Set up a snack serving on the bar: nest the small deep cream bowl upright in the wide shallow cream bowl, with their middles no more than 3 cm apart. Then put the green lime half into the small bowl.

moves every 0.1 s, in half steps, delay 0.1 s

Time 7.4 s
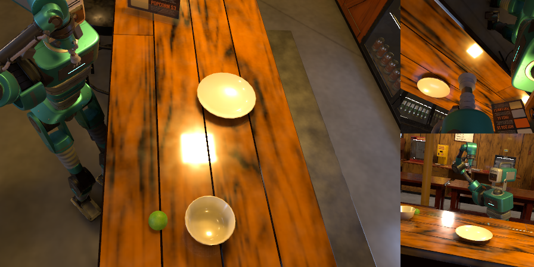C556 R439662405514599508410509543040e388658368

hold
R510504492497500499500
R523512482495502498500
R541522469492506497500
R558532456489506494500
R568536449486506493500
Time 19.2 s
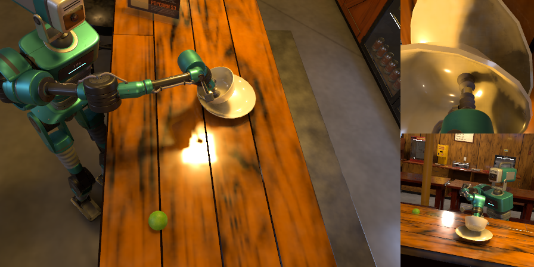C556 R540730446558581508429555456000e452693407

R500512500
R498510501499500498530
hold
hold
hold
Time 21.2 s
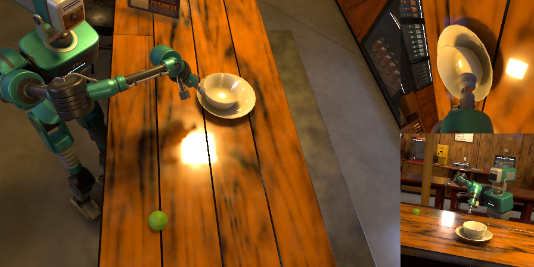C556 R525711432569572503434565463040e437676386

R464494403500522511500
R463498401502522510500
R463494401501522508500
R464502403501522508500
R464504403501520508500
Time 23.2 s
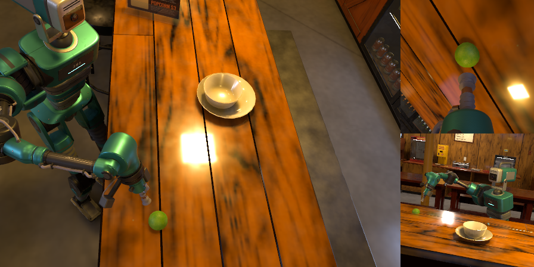C556 R489717338536589472413543524040e403682356

hold
hold
R509514494
R517530489502500499460
R522546485
R523552482500500500500
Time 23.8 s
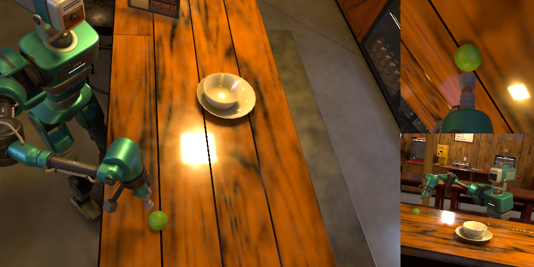C556 R492722337536589472413543524040e405684356

R518542486
R513528490
R509520494
R507516495
hold
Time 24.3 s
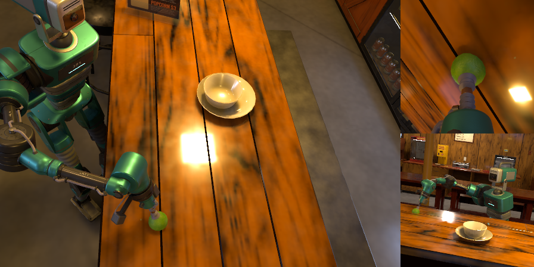C556 R496731334536589472413543524000e409689356

hold
R498496501
R495480504
R498456507
R503440507
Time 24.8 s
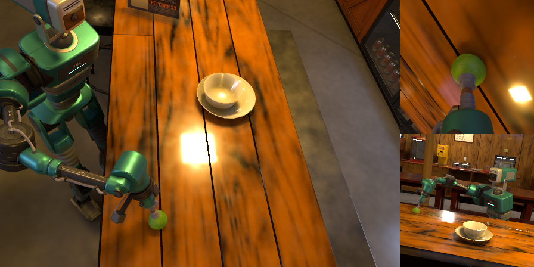C556 R495728334536589472413543524000e409689356

R505444507
R505458507
R503478503
hold
hold
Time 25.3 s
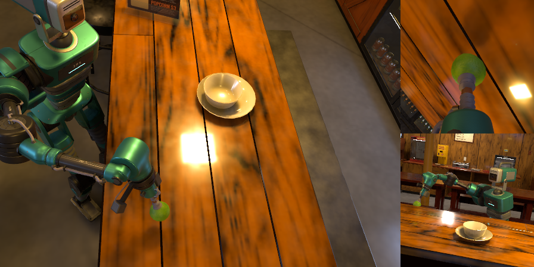C556 R496717335536589472413543524000e411684359

R500500500
R501498502
R506496515499496498500
R513494533497492499500
R521488558497488497500
R529484579498484494500
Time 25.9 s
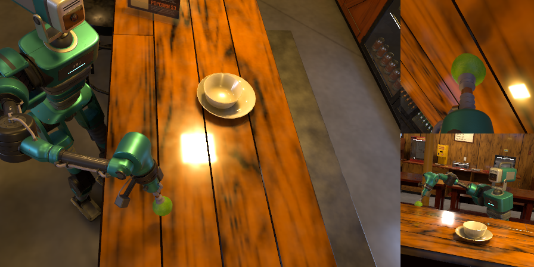C556 R498716341538588473413544520000e411683359

R533482588498482494500
R536482591498482494500e524480523
R537482593498480494500e523478525
R535484594498480494500
R535486594498480494500
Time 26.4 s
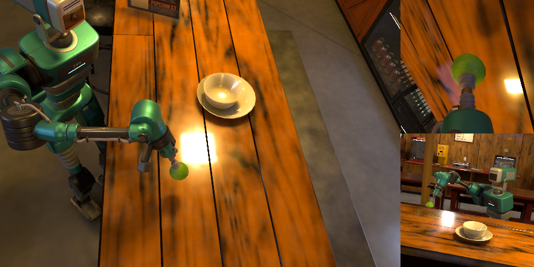C556 R508711365547585478413549504000e416678365

R537482595497480493500
R537490595497480493500
R536492596497480493500
R535494594500480494500
R535494594500480494500
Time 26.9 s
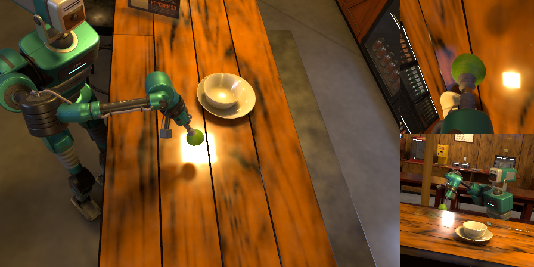C556 R518708392556582485417554486000e426676373

R537498595499480492500
R537502595499480492500
R535504594499480492500
R536504596499480492500e536502553
R536506596500480494500
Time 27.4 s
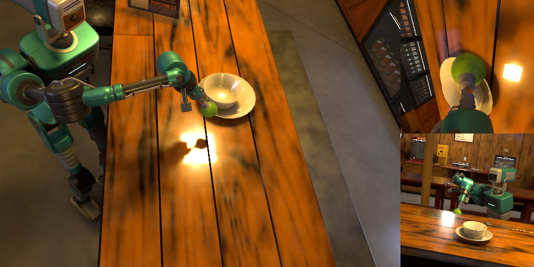C556 R528708418563578496425559470000e436677385

R535506594500480494500
R535508587502480493500
R532506580502482493500
R522504562500486494500
R514504542500492496500
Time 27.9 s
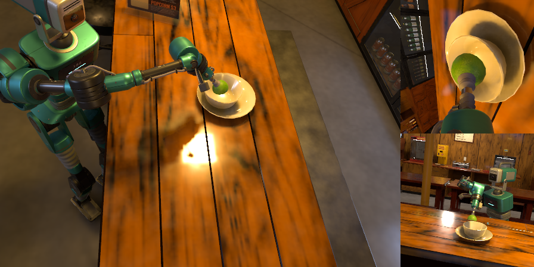C556 R537710442567574508435563458000e446681400

R507502519
hold
hold
hold
R505516502500498500500
R512534502
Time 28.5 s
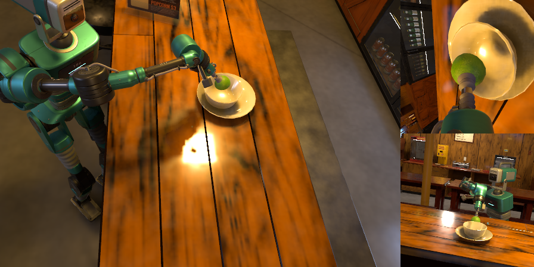C556 R538710446567573510437564457000e448682404

R518554502
R519564503
R517554504499500498500
R512536502
R506526500
